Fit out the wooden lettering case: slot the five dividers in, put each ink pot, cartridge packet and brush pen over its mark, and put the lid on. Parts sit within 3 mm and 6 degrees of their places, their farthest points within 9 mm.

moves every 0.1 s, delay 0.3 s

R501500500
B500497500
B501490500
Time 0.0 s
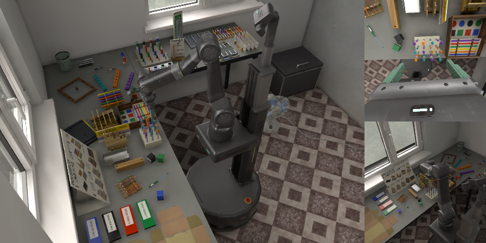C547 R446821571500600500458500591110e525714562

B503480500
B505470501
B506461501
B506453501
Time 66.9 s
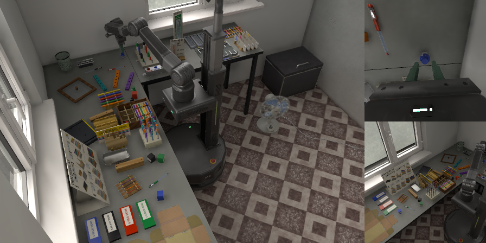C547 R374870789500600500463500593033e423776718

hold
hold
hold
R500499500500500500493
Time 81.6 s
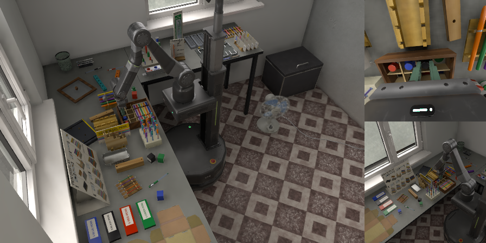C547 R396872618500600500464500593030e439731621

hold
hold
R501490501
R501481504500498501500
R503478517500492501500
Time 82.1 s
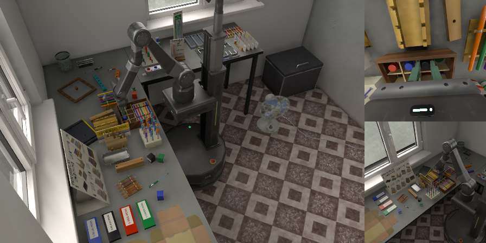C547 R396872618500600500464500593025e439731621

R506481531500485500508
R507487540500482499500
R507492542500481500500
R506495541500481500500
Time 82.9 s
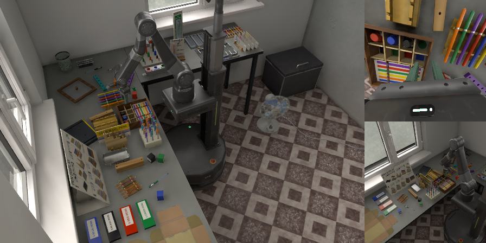C547 R400862640500600499433501574033e447723637

R507498541500481500500
R507498541501481500500
R507499541501480500500
R507502540501481500500
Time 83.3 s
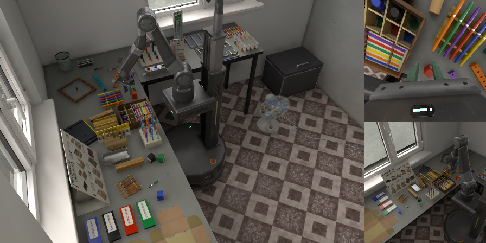C547 R403861658500600499415501552033e447722646

R506506537501482500500
R504511528501486500500
R503514518500492500500
R502512508500496500500
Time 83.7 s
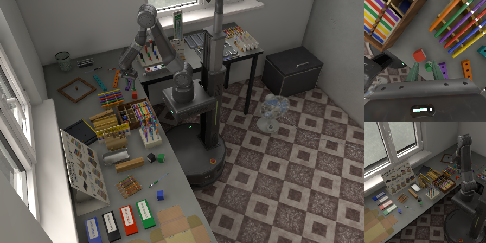C547 R406861675500600500403500526033e446723655

R501507502
R501503499
hold
hold
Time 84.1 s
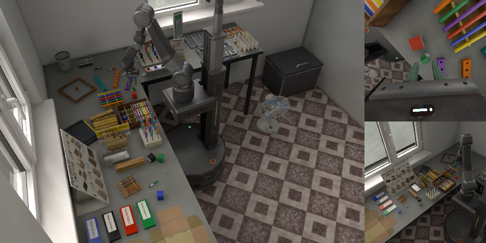C547 R407866682500600499401500515033e441725659

hold
R501504499
R501509499
R501513499
R500513500
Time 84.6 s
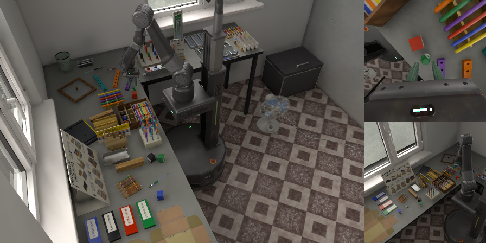C547 R407867682500600500401500515033e440726659

R500510500
R500506500
R501503499
hold
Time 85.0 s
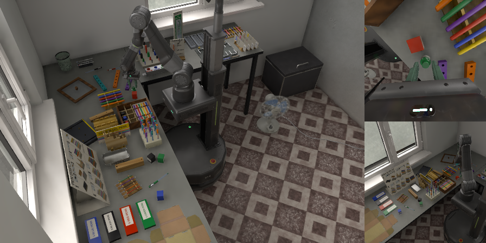C547 R407873682501600500401501515033e435729660

hold
R501499500500500500493
hold
hold
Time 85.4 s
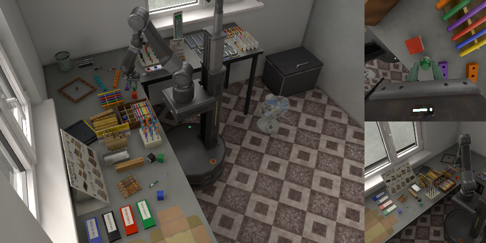C547 R407874682500600500401500515033e434730660

R501499499500500501493
hold
R501500500501500500493
R500500500
R500500499500500500500
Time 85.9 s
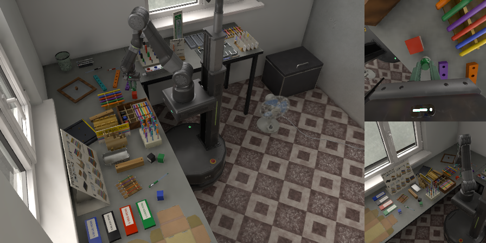C547 R407874682500600500401500515021e435730660

hold
hold
R501491500
R501481499
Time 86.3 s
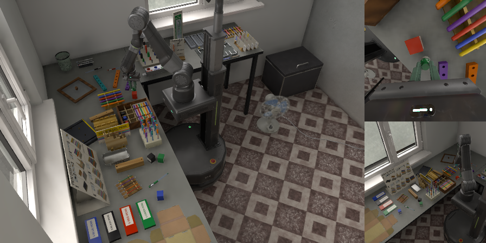C547 R406874682500600500401500515020e435730660

R500470495500497500500
R499464490500494500500
R497469483500489500500
R496479477500484500500
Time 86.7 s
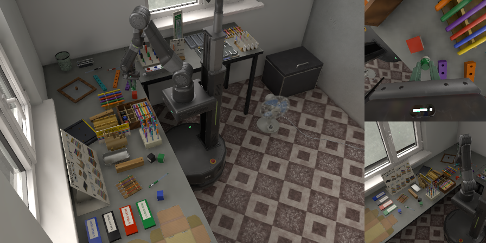C547 R406869682500600500401500515020e441725658

R495487473500482500500
R494491473500482500500
R494493473500482500500
R495494474499482500500
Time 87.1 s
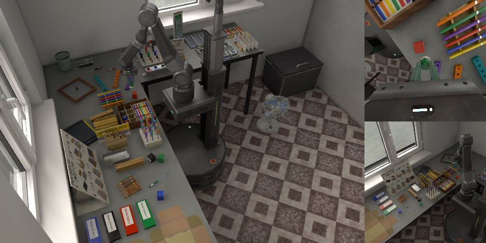C547 R405857674500600500400500496020e451720652

R495495474499481500500
R494496474500482500500
R494496473500482500500
R495496473500482500500
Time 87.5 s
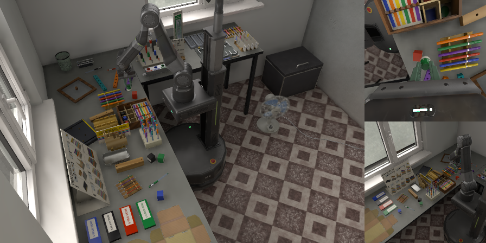C547 R402854663500600500405500469020e453720647

R495496474499482500500
R495497474499482500500
R494497474500482500500
R494498474500482500500
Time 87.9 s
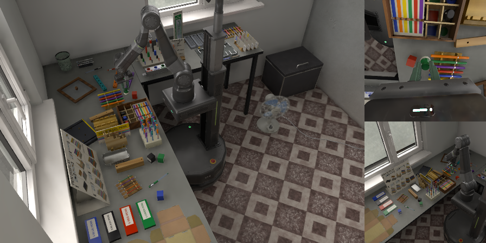C547 R399853651500600501417501444020e453719642

R495499474500482500500
R495500474499482500500
R495501475499482501500
R495504477500484501500
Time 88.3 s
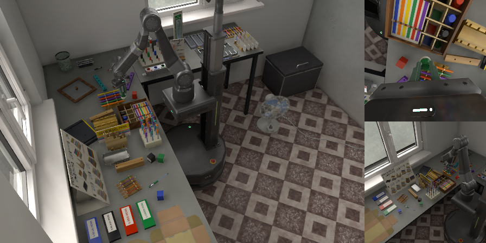C547 R396852640501600500435501424020e453720637

R497508483500488500500
R498512489500493500500
R499510496499497500500
R501506499
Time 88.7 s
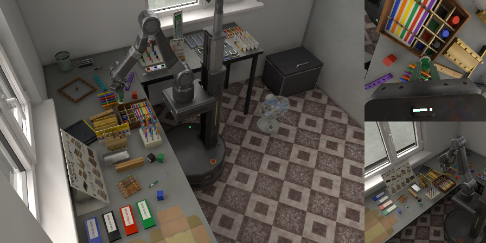C547 R394853630500600501456500410020e450722632

R501502500
hold
hold
hold
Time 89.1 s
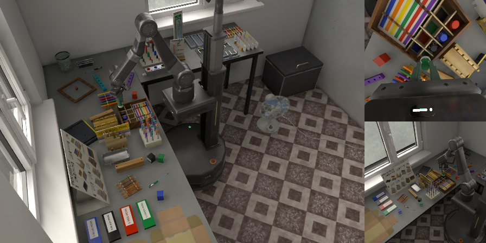C547 R394857628500600500460500408020e447723631

R501506501
R501513501
R501519500
R501522500
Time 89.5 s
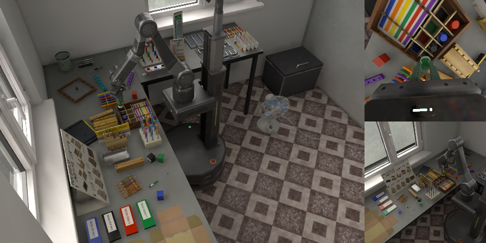C547 R394858628500600500460500408020e447724631

R501522500
R501519500
R501514500
R501509500500500500510
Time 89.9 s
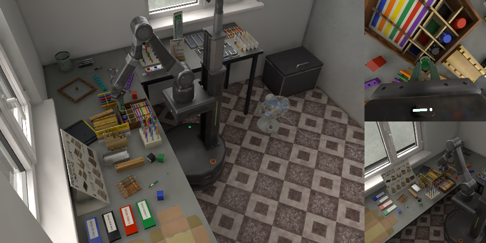C547 R394867628500600500460500408020e439728628

R501504500500500500504
hold
hold
hold
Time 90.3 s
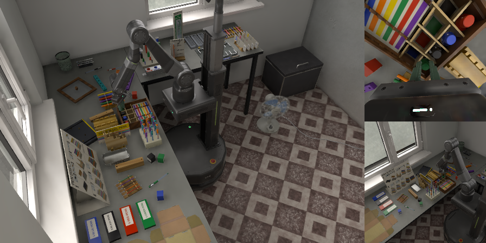C547 R394872628500600500460500408028e436731626

hold
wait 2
R501490501
R501478500
R502463497
